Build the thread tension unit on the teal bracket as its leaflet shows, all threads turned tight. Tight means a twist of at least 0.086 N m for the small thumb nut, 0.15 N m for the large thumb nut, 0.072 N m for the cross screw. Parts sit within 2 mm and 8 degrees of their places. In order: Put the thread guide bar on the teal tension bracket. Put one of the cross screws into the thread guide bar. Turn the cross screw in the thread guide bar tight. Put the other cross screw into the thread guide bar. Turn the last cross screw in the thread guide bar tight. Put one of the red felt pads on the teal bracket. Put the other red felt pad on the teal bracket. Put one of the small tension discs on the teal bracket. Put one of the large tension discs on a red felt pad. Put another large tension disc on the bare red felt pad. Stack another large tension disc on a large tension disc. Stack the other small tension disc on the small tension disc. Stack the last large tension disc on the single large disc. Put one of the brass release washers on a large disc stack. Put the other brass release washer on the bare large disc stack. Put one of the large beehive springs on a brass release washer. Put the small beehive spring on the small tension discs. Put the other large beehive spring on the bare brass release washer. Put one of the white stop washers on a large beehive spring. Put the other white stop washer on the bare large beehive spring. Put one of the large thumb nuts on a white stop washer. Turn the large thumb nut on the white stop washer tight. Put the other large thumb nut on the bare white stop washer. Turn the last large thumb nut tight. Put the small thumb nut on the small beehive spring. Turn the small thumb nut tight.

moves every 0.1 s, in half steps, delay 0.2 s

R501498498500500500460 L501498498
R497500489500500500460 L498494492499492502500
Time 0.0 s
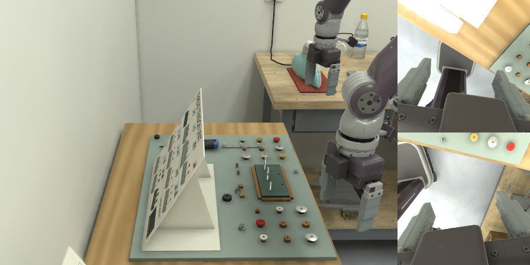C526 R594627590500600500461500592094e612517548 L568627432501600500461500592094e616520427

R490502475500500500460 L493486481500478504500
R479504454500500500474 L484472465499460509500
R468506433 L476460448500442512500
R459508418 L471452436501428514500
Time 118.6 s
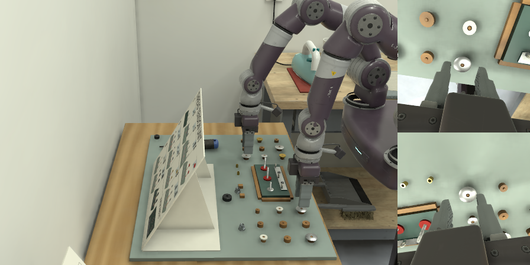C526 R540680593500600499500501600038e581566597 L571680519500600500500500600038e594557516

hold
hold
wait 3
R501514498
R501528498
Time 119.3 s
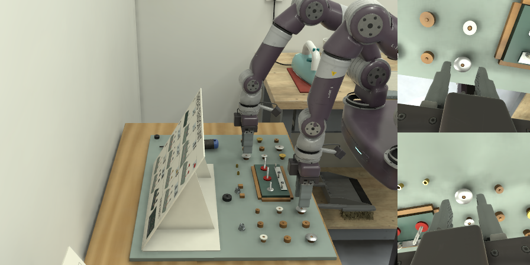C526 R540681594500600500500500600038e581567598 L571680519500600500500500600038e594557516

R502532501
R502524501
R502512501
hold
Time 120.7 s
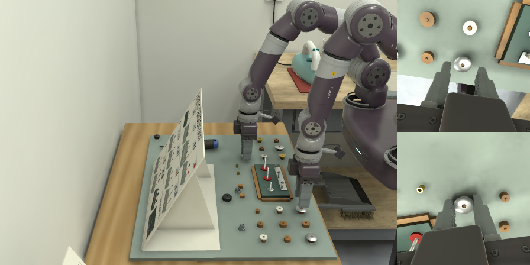C526 R540687594500600500500500600029e577571597 L571680519500600500500500600038e594557516

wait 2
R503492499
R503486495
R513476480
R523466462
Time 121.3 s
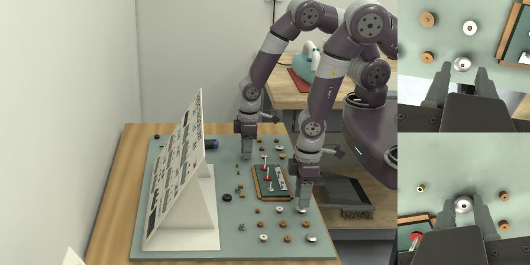C526 R540686594500600500500500600029e578571598 L571680519500600500500500600038e594557516

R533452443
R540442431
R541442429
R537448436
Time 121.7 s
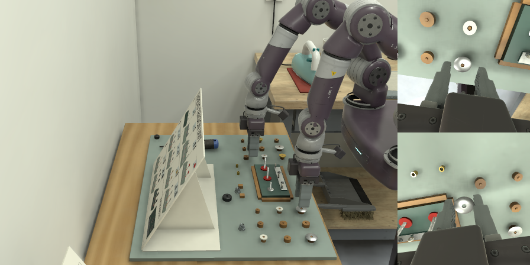C526 R545678584499600500500500600030e583565593 L571680519500600500500500600038e594557516

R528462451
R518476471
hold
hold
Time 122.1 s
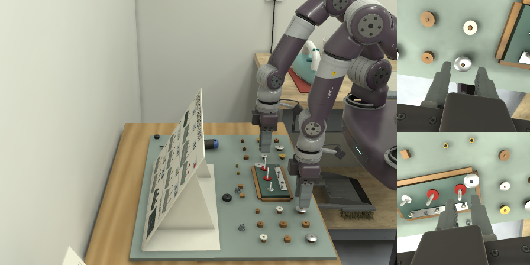C526 R552669572499600500500500600023e592558588 L571680519500600500500500600038e594557516

R502500501500502500515
R500504504500514500500
R498510508500528500500
R493518515500550500500
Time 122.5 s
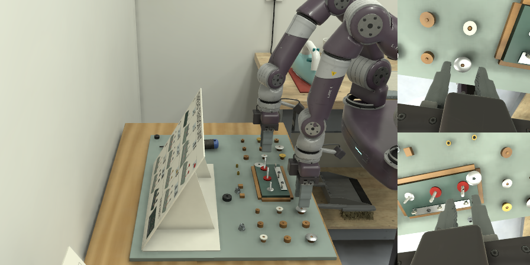C526 R552668571500600500501500600037e593557588 L571680519500600500500500600038e594557516

R490526520500568500500
R492530521500572500500
R491530518499564502500
R495528511499538502500
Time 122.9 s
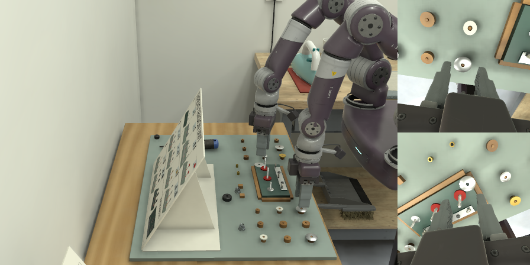C526 R550673575500600500540499591038e590560588 L571680519500600500500500600038e594557516

R499526506
R501514503
R502504501500500500500
hold
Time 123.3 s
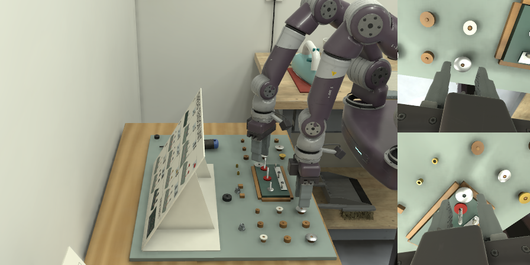C526 R549679577500600500561500580038e586564589 L571680519500600500500500600038e594557516

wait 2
R502502501
R502508501
R502510501
R502510501
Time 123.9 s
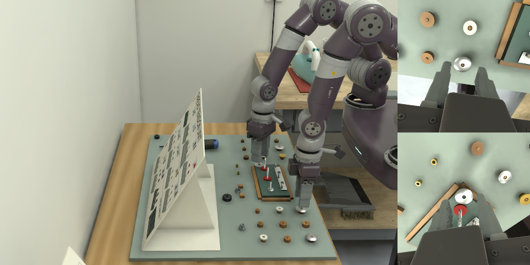C526 R549680577500600500561500579038e585564588 L571680519500600500500500600038e594557516

R502510501
R502510501
R502510501
R502510501
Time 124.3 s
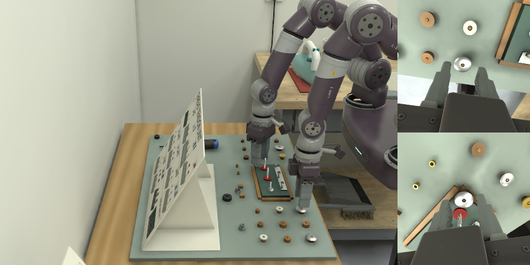C526 R549683577500600500561500579038e584566588 L571680519500600500500500600038e594557516

R502510501
R502510501
R502508501
hold
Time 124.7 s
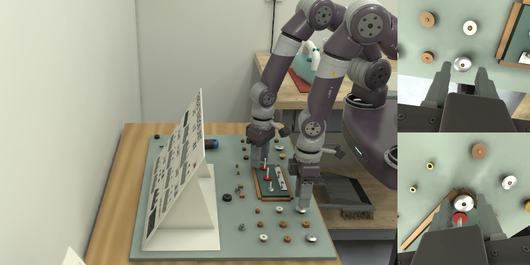C526 R549685577500600500561500579038e583568588 L571680519500600500500500600038e594557516

hold
R503500499501500503487
hold
R502500501500500500500
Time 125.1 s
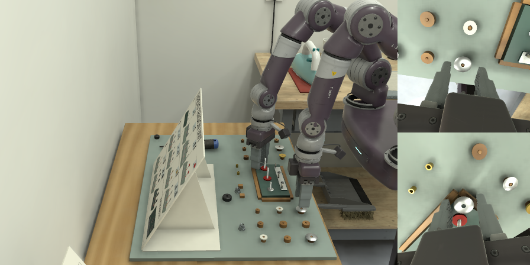C526 R549686577499600500561500580038e583568588 L571680519500600500500500600038e594557516

R500500500500500500494
R500500500500500500500
hold
hold
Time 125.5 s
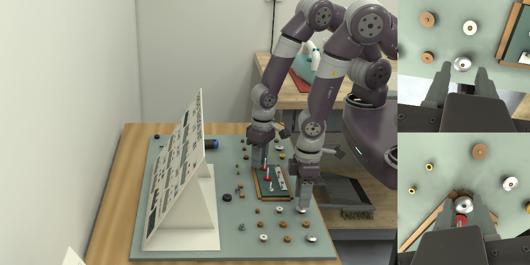C526 R549686577499600500561500579029e583568588 L571681519500600500500500600038e594557516

R503494499
R503486499
R504468498
R505452496500494500500
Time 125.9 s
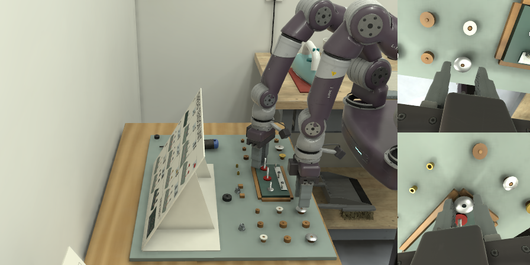C526 R549685577499600500561500580029e583568587 L571681519500600500500500600038e594557516

R507444488500468500500
R512448484501440498500
R513454480501428498500
R514458478501428498500
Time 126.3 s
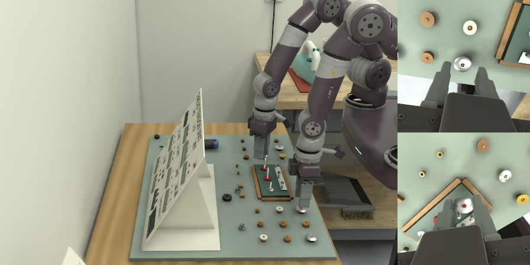C526 R550676575499600500547500588029e588562588 L571680519500600500500500600038e594557516

R512470484501446498500
R509480489500466500500
R503490495498484499500
R501496498
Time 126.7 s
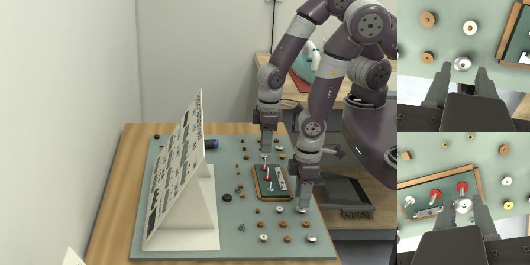C526 R552668571500600501504499600029e593557588 L571680519500600500500500600038e594557516

R502498501500500500500
hold
hold
R503514499
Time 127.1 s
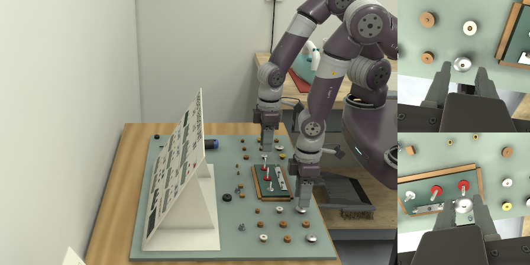C526 R552667571500600500499500600029e594557588 L571681519500600500500500600038e594557516

R503530499
R501534498
R501528498
R503524499
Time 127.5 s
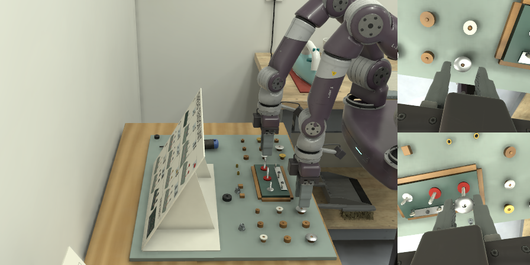C526 R552672571500600500499500600029e592559587 L571680519500600500500500600038e594557516

R503516502
R502508501
R502502501
hold
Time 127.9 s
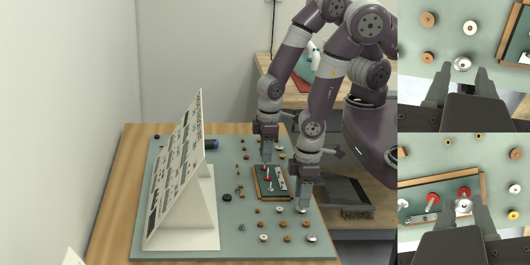C526 R552676571500600500499500600029e589562586 L571680519500600500500500600038e594557516

hold
R502510501 L503508499
R502522501 L503518499
R500528500 L501522498
R503526499 L503522499
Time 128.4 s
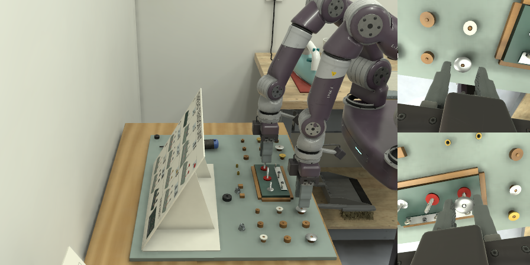C526 R552678571500600500499500600029e589563585 L571681519500600500500500600038e594558516

R503520499 L502518501
R502514501 L503514502
R502508501 L502506501
R502504501
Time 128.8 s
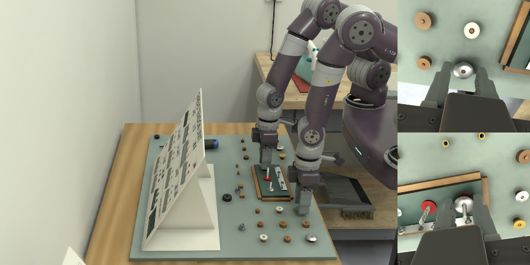C526 R552683571500600500499500600029e586566584 L571686519500600500500500600038e590562516

hold
hold
R502498501500500500510 L502500501500500500487
R502498501500500500508
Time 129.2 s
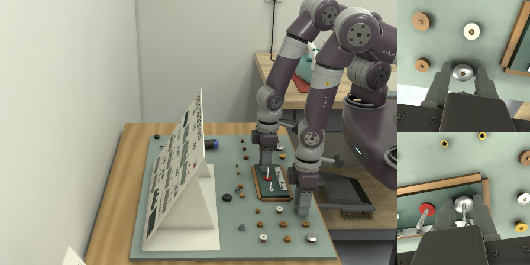C526 R552685571500600500499500600029e585567584 L571687519500600500500500600038e589562516

hold
hold
L503498499500500500493
L503498499500500500504
hold
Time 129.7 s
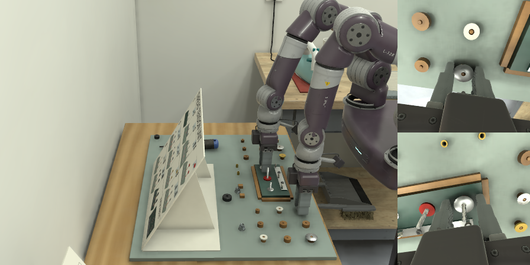C526 R552685571500600500499500600037e585567584 L571687519500600500500500600030e589562516

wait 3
R503492499
R503482499 L500498500
R502462501 L500492500
R504446505 L500486504
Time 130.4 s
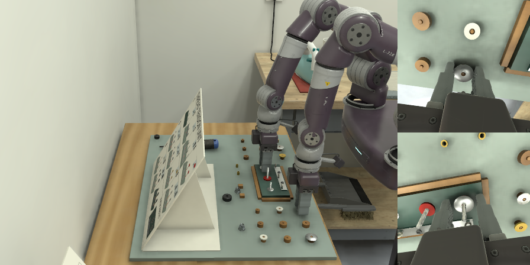C526 R552684571500600500499500600037e586566584 L571687519500600500500500600029e589562516

R515442526 L492478525
R525454551 L480472549
R534484575 L468466572
R542512589 L459460585
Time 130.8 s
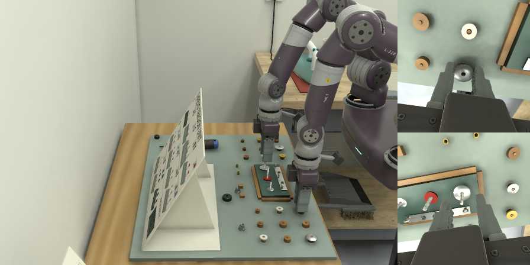C526 R553675573500600500499500600037e591560587 L570685520500600500500500600029e591561517

R543526594 L457456593502498501500
R543528594 L457454593
R544528588 L459456590
R541524579 L464460581
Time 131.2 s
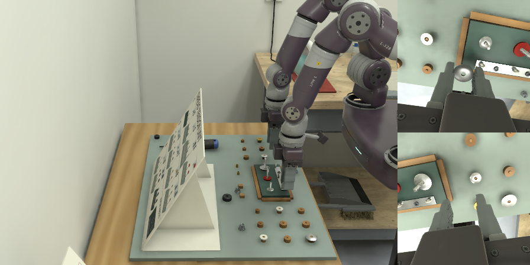C526 R561675590500600499499501600037e595557597 L562677537500600499500501600029e593558526

R532518559 L472470560
R521512539 L482480541
R512506519 L493490519
hold
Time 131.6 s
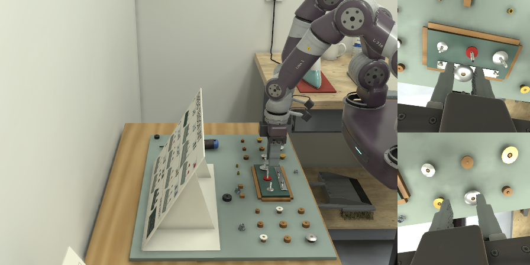C526 R569680606500600499499501600037e595558605 L554669554500600499499501600029e594558532

L501498498
hold
R500498500
hold
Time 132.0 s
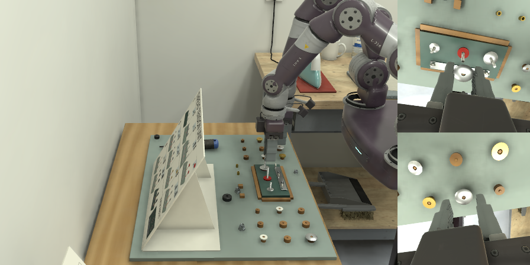C526 R570681609500600500499500600037e595558607 L553668557500600500499500600029e593558533

hold
L502498497
hold
hold
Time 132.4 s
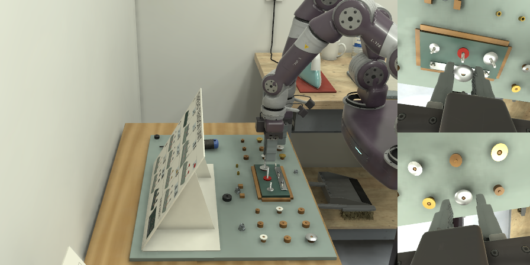C526 R570681609500600500499500600037e595558607 L553668557500600500499500600029e593558533

hold
L501514498
L501530498
L501536498
L501530498
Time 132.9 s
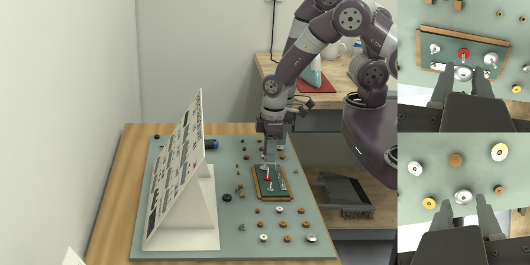C526 R570681609500600500499500600037e595558607 L553669556500600500499500600029e593559534

L503524499
L504516498
L503508499
hold
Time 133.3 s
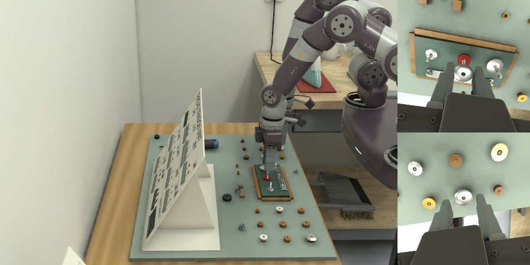C526 R570681609500600500499500600037e595558607 L553676556500600500499500600029e589563535

hold
hold
R503514499 L501510498
R501528498 L501520498
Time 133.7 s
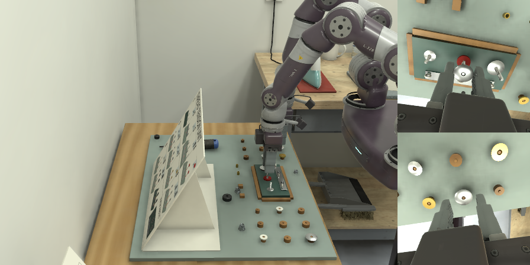C526 R570681609500600500499500600037e595558607 L553677556500600500499500600029e589563536

R501530498 L501526498
R503522499 L503524499
R503512499 L503520499
R503502499499500502488 L503512499
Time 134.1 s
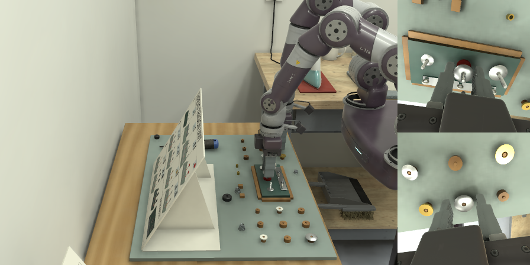C526 R570686609500600500499500600037e591562607 L553682556500600500499500600029e587566537

L503508499
L503504499500500500510
L501502498500500500508
R501498498500500500493
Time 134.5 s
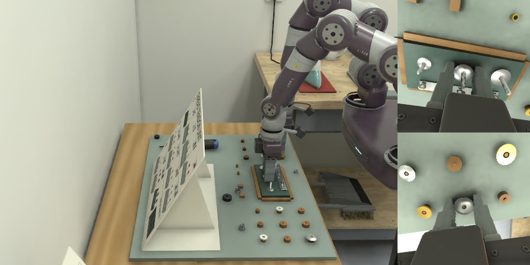C526 R570687609500600500499500600029e590563607 L553685556500600500499500600029e586568538

R501498498500500500504
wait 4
L503492499
L503480499
R503492499 L503460499
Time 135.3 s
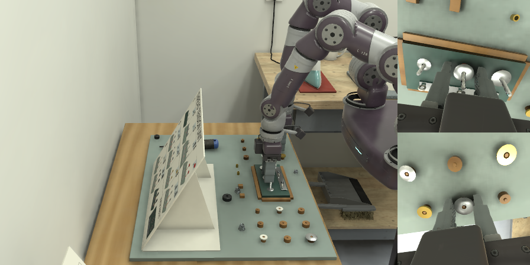C526 R570687609500600499499501600029e590563607 L553685556500600500499500600037e585568538

R501486494 L501442494
R491478473 L510438469
R479472450 L518450436
R470464427 L525478410
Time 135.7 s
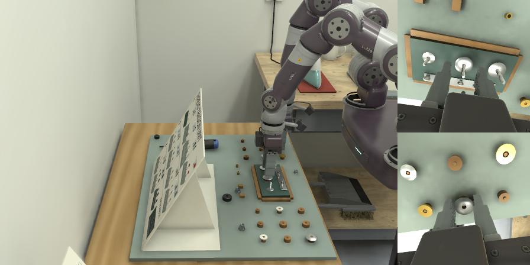C526 R570686608500600499499501600029e591562607 L553677556499600500499500600037e589563535

R462458413500500500500 L529504396
R459456407 L531516392
R460456405 L533518393
R461458410 L533518393
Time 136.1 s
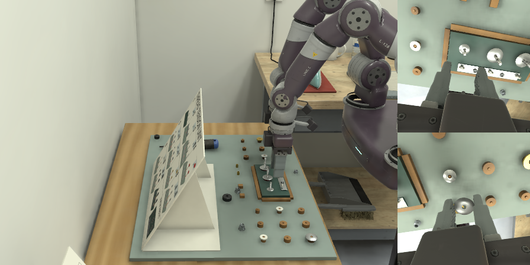C526 R563679595499600501499499600029e593558598 L558672539499600501499499600037e594556525

R466462418 L533518393
R473470437 L531518392
R483480459 L533518393497502498500
R491488480 L531516397
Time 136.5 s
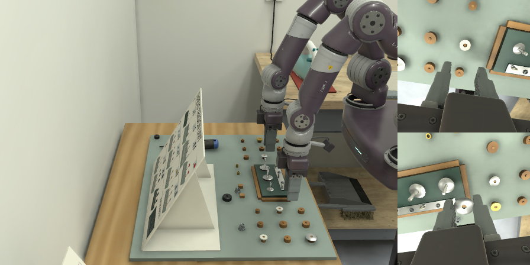C526 R555670576500600501500499600029e594557590 L564676516499600501499499600037e595556513

L529514407
L522510429
L517506454
L509504477
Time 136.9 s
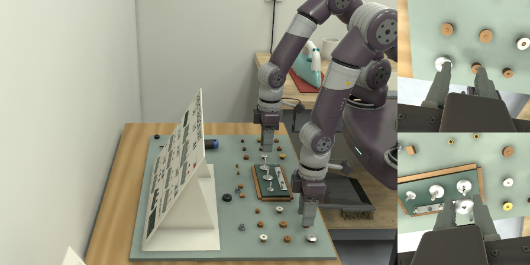C526 R552668571500600500499500600029e594557587 L569679495500600501500499600037e595557500

hold
L501498498
hold
hold
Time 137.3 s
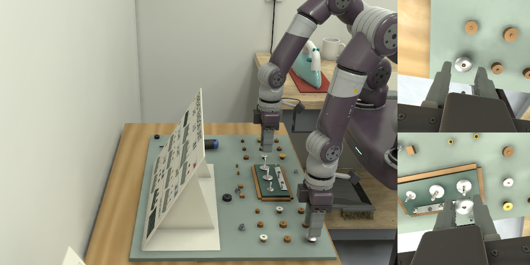C526 R552668571500600500499500600029e594557587 L571681489500600501500499600037e595558496

hold
hold
L502498504
hold
hold
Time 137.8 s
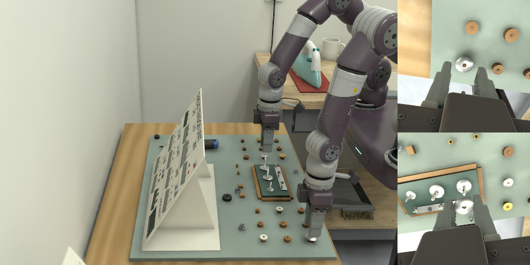C526 R552668571500600500499500600029e594557587 L571680488500600500500500600037e595558496

hold
R502514501
R502530501
R502536501
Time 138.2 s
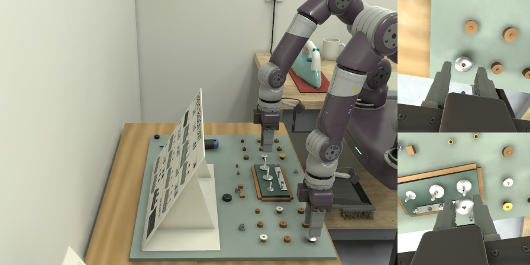C526 R552668571500600500499500600029e594557587 L571680489500600500500500600037e595558497

R502530501
R502522501
R503516502
R503510502
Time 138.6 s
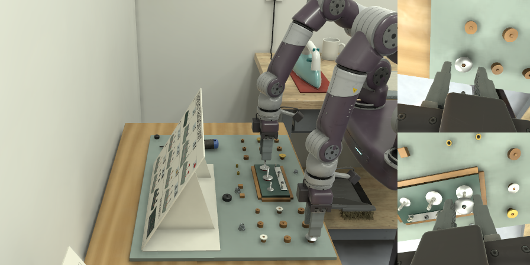C526 R552675571500600500499500600029e590561586 L571680489500600500500500600037e595558497

hold
hold
hold
R502508501
R502518501
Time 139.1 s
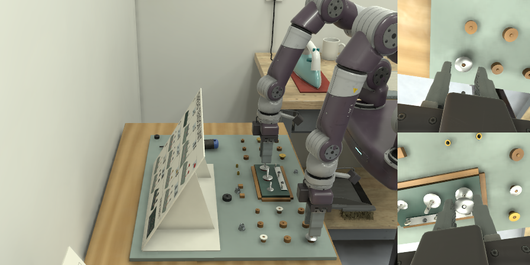C526 R552677571500600500499500600028e589562585 L571680489500600500500500600037e595558497

R502524501
R502522501
R502518501
R502512501
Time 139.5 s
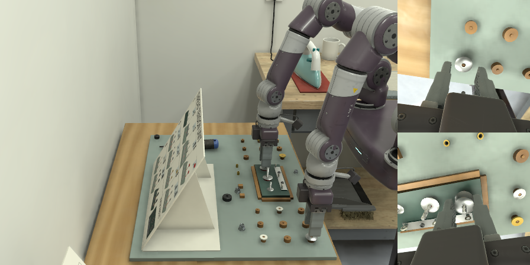C526 R552681571500600500499500600028e587564585 L571680489500600500500500600037e595558497

R502506501
R502504501500500500510
R502502501500500500508
hold
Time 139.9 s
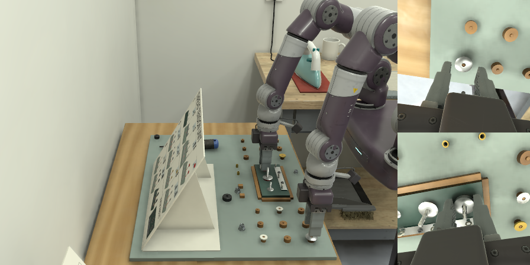C526 R552684571500600500499500600036e585567584 L571680489500600500500500600037e595558497

hold
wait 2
R502490501
R502482501
R502466501
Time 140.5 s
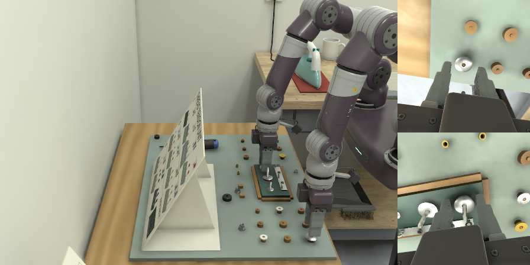C526 R552684571500600500499500600036e585567584 L571680489500600500500500600037e595558497

R504454505500500500491
R505448519
R506454539
R509486562 L502498501
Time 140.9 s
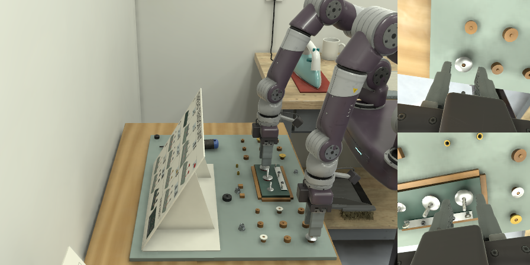C526 R552678571499600500499500600036e589562585 L571680489500600500500500600037e595558497

R511522577
R510536576
R509534566
R509526550
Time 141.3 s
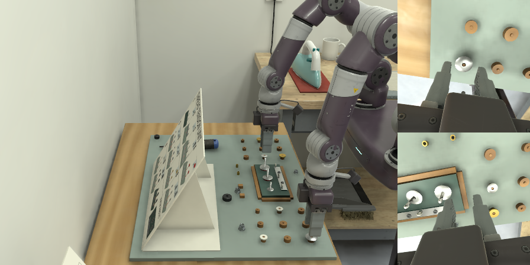C526 R554675582500600499499501600027e591559592 L571680489500600500500500600037e595558497

R508516533
R504506517
hold
R502500501
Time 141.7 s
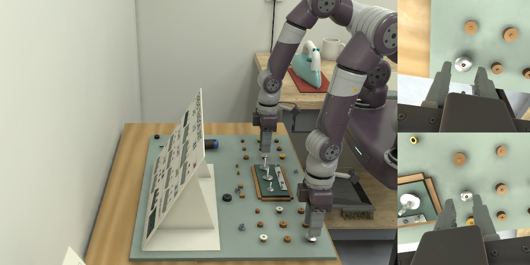C526 R555680593500600500499500600027e588561598 L571680489500600500500500600037e595558497

hold
R502502501
R502514501
R502526501
